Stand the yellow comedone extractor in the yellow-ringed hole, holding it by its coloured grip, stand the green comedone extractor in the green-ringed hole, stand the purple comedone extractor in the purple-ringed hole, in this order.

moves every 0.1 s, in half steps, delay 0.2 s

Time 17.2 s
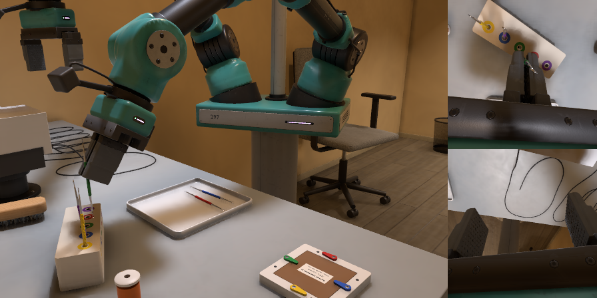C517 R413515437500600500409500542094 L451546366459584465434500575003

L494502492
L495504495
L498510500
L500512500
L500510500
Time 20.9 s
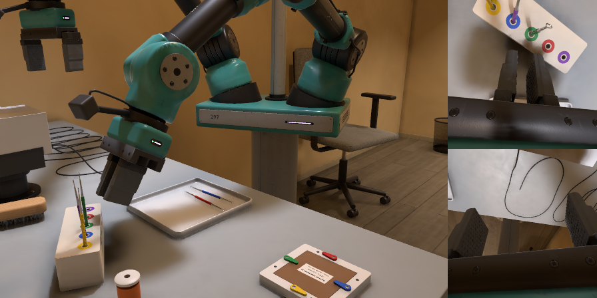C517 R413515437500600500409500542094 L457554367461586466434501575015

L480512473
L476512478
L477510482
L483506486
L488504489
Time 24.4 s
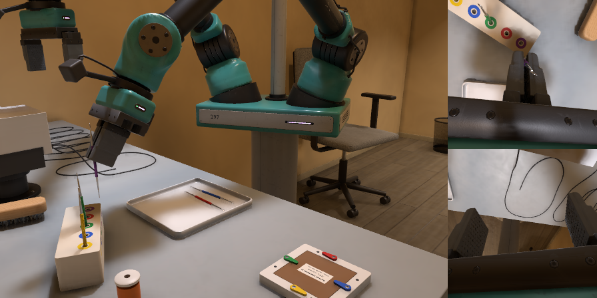C517 R413515437500600500409500542094 L448545380459584465434499575003

hold
L498500500
L497500497
L493502494
L491502494
L491502494
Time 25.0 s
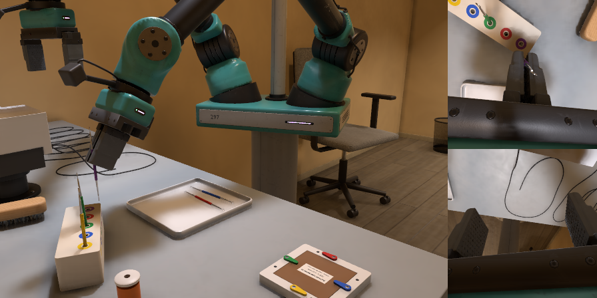C517 R413515437500600500409500542094 L448546380459584465434499575003

L491502494
L491504494
L491502494
L493502494500500498500
L495506497
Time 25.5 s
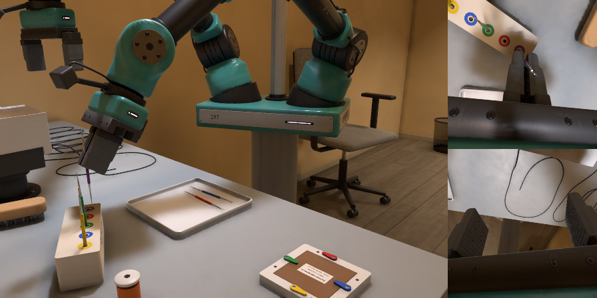C517 R413515437500600500409500542094 L446546378459584465434499575003

L498510500
L500512500
L502512500
L500512500
L500512500
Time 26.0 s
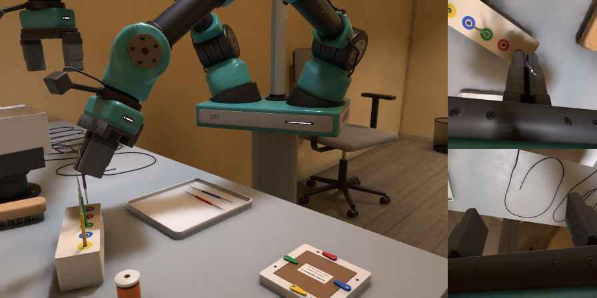C517 R413515437500600500409500542094 L445548377460585465434500575003

L500512500
L500510500
L500510500
L500510500
L500510500
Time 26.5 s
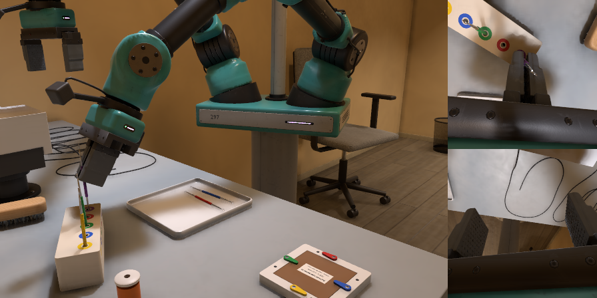C517 R413515437500600500409500542094 L445551377460585465434500575003

L500512500
L500512500
L500512500
L500510500
L500512500
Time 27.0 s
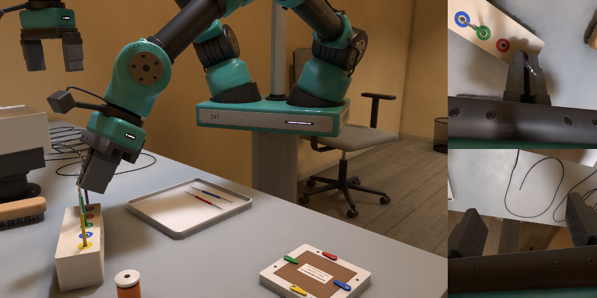C517 R413515437500600500409500542094 L445554377460585465434500575003

L500512500
L500510500
hold
hold
L500500500500500500511
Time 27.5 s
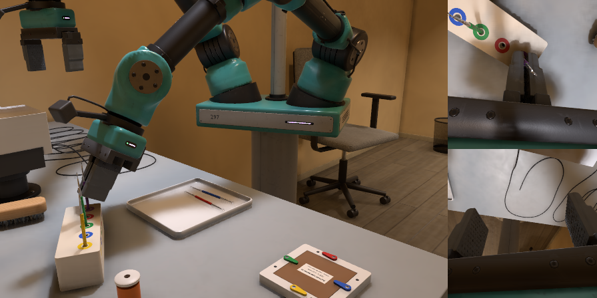C517 R413515437500600500409500542094 L445557377460585465434500575003

hold
hold
hold
hold
L505496503
L514494511
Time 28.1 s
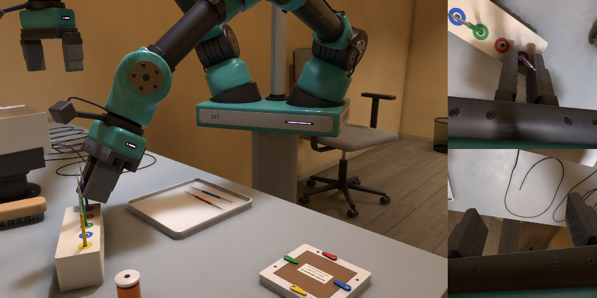C517 R413515437500600500409500542094 L445558377460585465434500575014

L524490518
L533486526500500500540
L541470534500500500540
L551456545500500500540
L554442548500500500540
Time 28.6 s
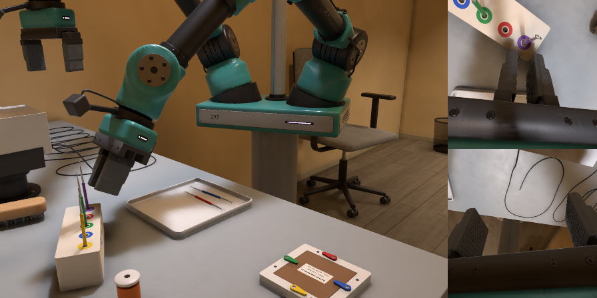C517 R413515437500600500409500542094 L449555381460585465434500575019

L553434546500500500540
L541442536500500500540
L529456525502500500539
L516476512
L505490505500500500500
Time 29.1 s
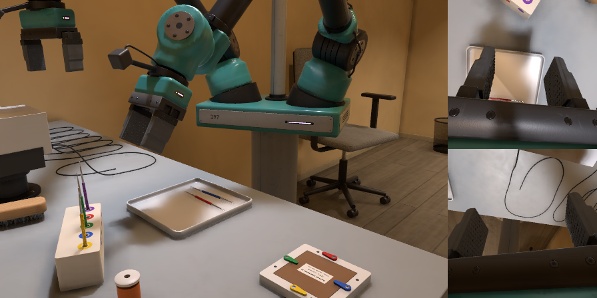C517 R413515437500600500409500542094 L463540393460585465434500575064

L500500502
hold
hold
hold
hold
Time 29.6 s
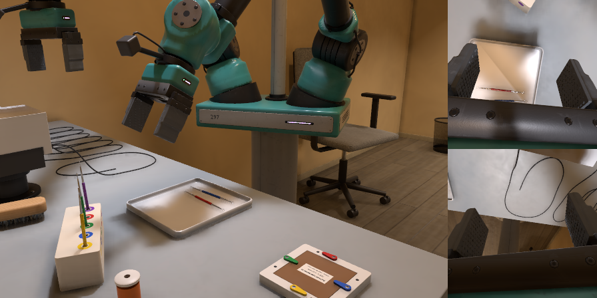C517 R413515437500600500409500542094 L464537395460585465434500575094

hold
hold
hold
hold
hold
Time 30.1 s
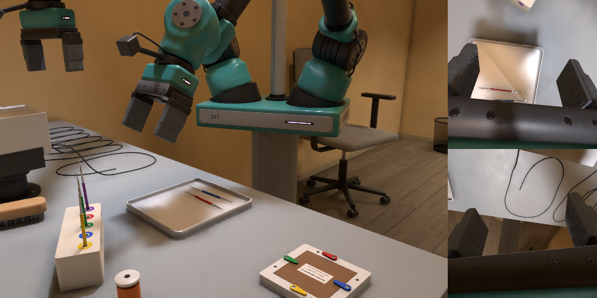C517 R413515437500600500409500542094 L464537395460585465434500575094

hold
hold
hold
hold
hold
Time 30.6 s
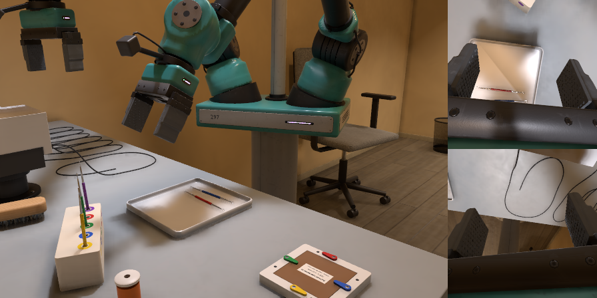C517 R413515437500600500409500542094 L464537395460585465434500575094

done
